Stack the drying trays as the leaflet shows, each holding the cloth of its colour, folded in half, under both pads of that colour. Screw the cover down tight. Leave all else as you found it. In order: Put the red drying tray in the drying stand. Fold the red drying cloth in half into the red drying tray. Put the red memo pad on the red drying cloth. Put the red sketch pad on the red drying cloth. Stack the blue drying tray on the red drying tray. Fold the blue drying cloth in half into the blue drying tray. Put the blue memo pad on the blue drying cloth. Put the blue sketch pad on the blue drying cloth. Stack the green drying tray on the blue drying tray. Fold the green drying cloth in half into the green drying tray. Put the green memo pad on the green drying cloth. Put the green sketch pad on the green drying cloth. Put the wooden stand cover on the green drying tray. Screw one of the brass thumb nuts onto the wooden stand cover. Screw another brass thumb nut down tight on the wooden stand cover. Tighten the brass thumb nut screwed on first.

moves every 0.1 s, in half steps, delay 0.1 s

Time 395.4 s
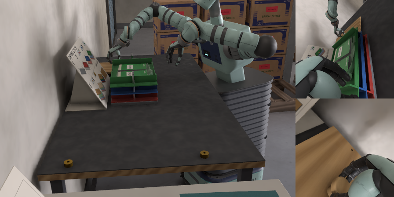C523 R443639727500600500400500502028t513519605i519559605m504560605e510569782 L526604601482598499562510422028t513481604i518441605m503441605e614578557

R507474507
R507472507
R507468509
R509464509
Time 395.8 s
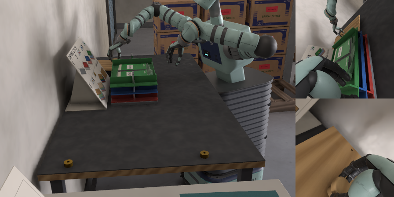C523 R444634729500600500400500502028t513519605i519559605m504560605e513568785 L526604602482598499562510422028t513481604i518441605m503441605e614578557

R511464509
R511462509
R513460510
R517460512502498500500
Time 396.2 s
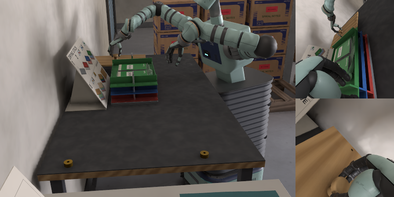C523 R446627731500600500400500502028t513519605i519559605m504560605e516568788 L526604602482598499562510422028t513481604i518441605m503441605e614578557

R519458510502496500500
R521456511500496500500
R525454513500496500500
R527454513500496500500
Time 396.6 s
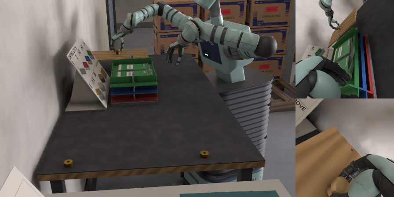C523 R450619733500600500400500499028t513519605i519559605m504559605e521569792 L526604602482598499562510422028t513481604i518441605m503441605e614578557

R527454511500496500500
R525454511500494500500
R525456509500492500500
R528460505500492500500
